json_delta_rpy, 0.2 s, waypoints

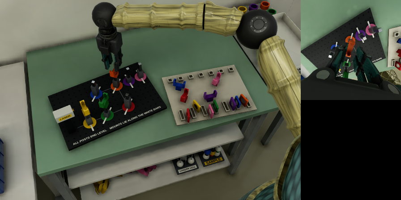R 866 96 967, -1 0 -100, -74 -68 1, 27. Camera 82 354 1849, 51 -27 -81, -49 -87 -1

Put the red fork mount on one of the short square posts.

{"arm": {"position": {"x": -42.5, "y": -45.7, "z": 2.9}, "rotation": {"roll": -0.1, "pitch": -0.3, "yaw": 0.1}, "grip": 0.26}}
